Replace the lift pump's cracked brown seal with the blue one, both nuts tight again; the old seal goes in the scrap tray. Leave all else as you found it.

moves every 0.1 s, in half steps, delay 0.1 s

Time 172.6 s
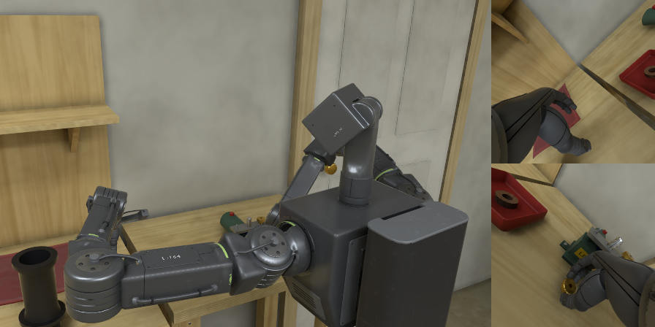C520 R515690559500600500452500588025t513521604i520558605m505558605r492534555l482533550e571595573 L421657510500600501547500412054t513494605i520427606m505427606r492466556l482467550e444615415

Rt500499500i500498500m500496500
Rt500501500i499500500m500500501
Rt500508498i499497499m500498499
Rt501516496i499494499m500496498r500500498l500500498
Rt502519494i499492498m500492497
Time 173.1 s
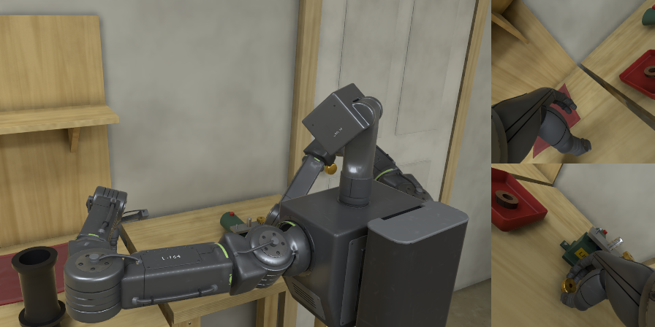C520 R514690559500600500452500588020t513523604i520556605m505555605r492534555l482533550e571595573 L421657510500600501547500412054t513494605i520427606m505427606r492466556l482467550e444615415

Ri499491498m500492497r500500497
R503488501500498500500i499490497m500491497l501500498
R499468503500494500500r500500498
R494440510498488501500r500500498l501500498e538466503
R483414520498480501500e557460506
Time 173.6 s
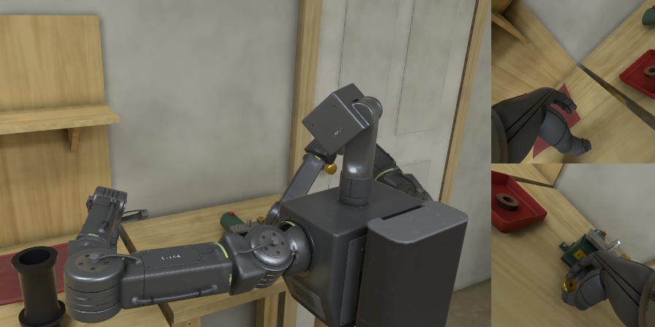C520 R514688560500600500451500587018t513524604i521555605m506555605r492534552l483533547e571594573 L421657510500600500547500412054t513494605i520427606m505427606r492466556l482467550e444615415

R476396531500474500500m499491496r500500498l500500498
R467390540501468502500
R461390546501466502500
R453394552501466502500r499501498l500501499
R450418556500468500500
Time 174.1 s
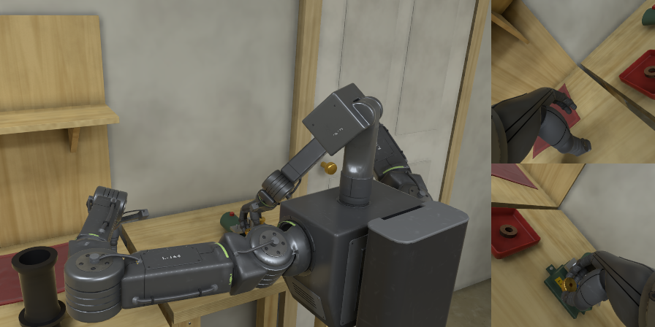C520 R508667567500600500435500576018t513524604i521555605m505554605r492534549l483533545e583584572 L421657510500600501547500412054t513494605i520427606m505427606r492466556l482467550e444615415

R451460557500470500500
R460502548501476502500
R476530531t501517495m500492497r500501499l500501499
R491534514501494502500
Re494524510
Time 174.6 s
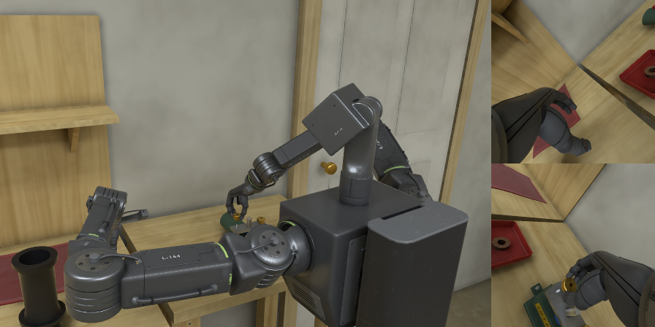C520 R499662576500600500423500564018t513524604i521555605m505554605r491535547l482535543e585583573 L421657511500600500547500412054t513494605i520427606m505427606r492466556l482467550e444615415

hold
R504502498
hold
hold
hold
hold
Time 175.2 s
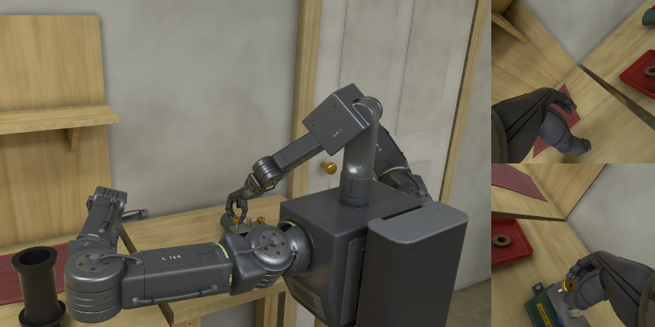C520 R499664576500600500423500563018t513524604i521555605m505555605r492535547l482535543e584586574 L421657510500600501547500412054t513494605i520427606m505427606r492466556l482467550e444615415

hold
hold
hold
hold
R504498500
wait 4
R504500498499500503500
R504502498497500504500
R505504497
R504508500
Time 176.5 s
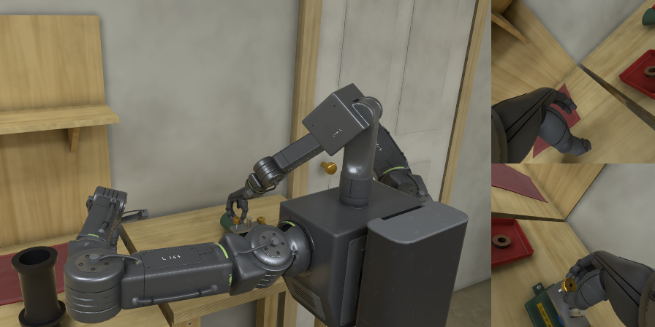C520 R499665576499600499423499563018t513524604i521555605m505555605r492535547l482535543e585586574 L421657510500600501547500412054t513494605i520427606m505427606r492466556l482467550e444615415

R504510500
R502512499
R502510499
R504512498
R504510500
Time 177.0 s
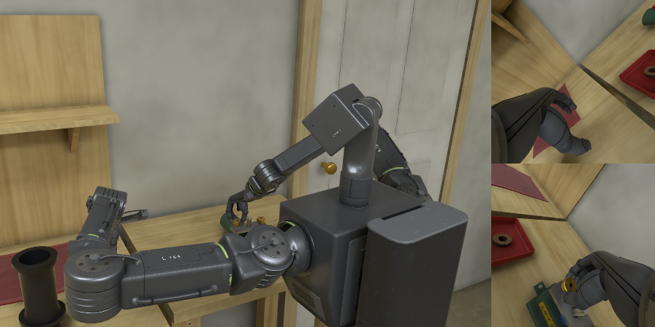C520 R499667576498600499423499563018t513524604i521555605m505555605r492535547l482535543e585588575 L421657510500600501547500412054t513494605i520427606m505427606r492466556l482467550e444615415

R504510500
hold
R504504498
hold
R503498501
R504498500
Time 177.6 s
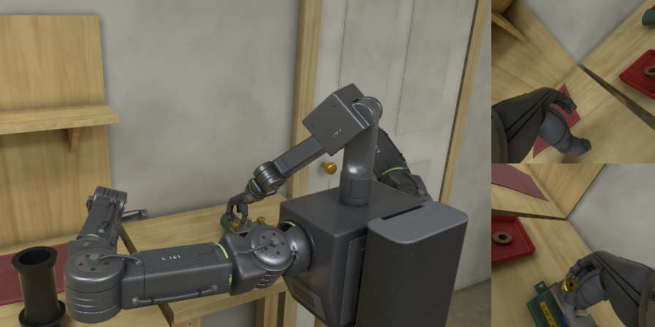C520 R499668576498600499423499563018t513525604i521555605m505555605r492535547l482535543e584589575 L421657510500600501547500412054t513494605i520427606m505427606r492466556l482467550e444615415

hold
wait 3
R504500498501516502500
R504500498501532502500t502512497i498492498m500493498r500501500
R504500498500546500500t501504499i499497499m500498499
R504500498500548500500t500499500i500501500m500501500r500499500
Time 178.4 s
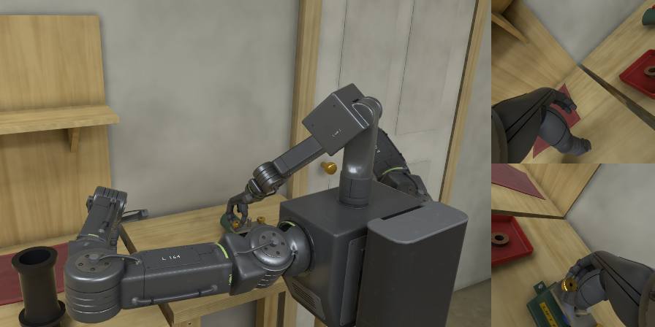C520 R499668576498600499425499566018t513524604i521555605m505555605r492535547l482535543e584589575 L421657510500600501547500412054t513494605i520427606m505427606r492466556l482467550e444615415

R504500498500538500500t500499500i500501500m500501500r500499500
Rt500498500i500502500m500502500
R503498501502496499500t500498500i500502500m500502500
R501498502503474496500t500494500i500505500m500505500r500500501l500499501
R501498502503460496500t500489500i500510500m500510500r500500503l501498502
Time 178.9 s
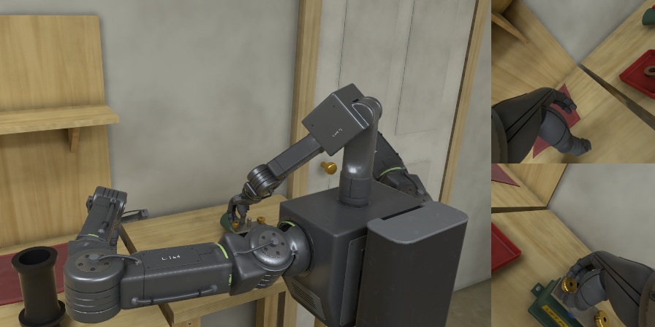C520 R499668576498600500444499583024t513522604i521559605m505558605r492535547l482535543e579589574 L421657510500600501547500412054t513494605i520427606m505427606r492466556l482467550e444615415

R501498497501456497500i499508500r500499503l500498504
R490498476500462500500r500499506l500499503
R485498454500474500500l500500502
R501498445500486500500l501500501e489490492
R526498455r500500502l500500501
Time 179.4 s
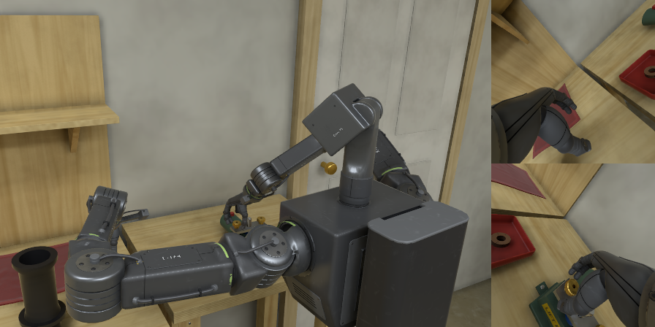C520 R498668575500600500426499567043t513511604i520567605m505567605r492534552l482533547e582589574 L421657511500600500547500412054t513494605i520427606m505427606r492466556l482467550e444615415

R540498486l500500501
R541498517l500500501
R540500538l500500501
R543500547m497492499l500500501e550512517
R542500546m496487499l500500501e548520518
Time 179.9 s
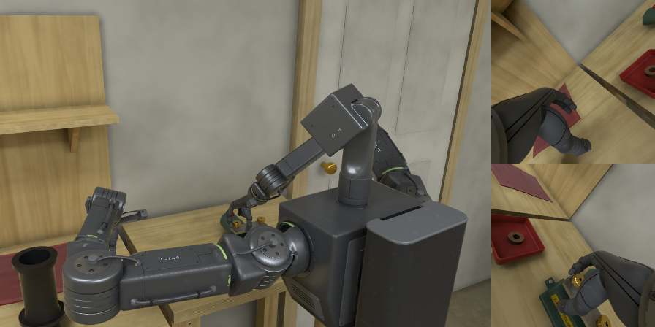C520 R502668571499600500422499563049t513511604i520567605m509578606r492533555l482533548e585588575 L421657510500600501547500412054t513494605i520427606m505427606r492466556l482467550e444615415

R532500540i497494500m497485498l501500501e533524516
R492500524i496488500m499493499
R451498505i498488500m500501500l500500501
R431500473i500496500m501503501l500500501
R443500447i501501500m501503501
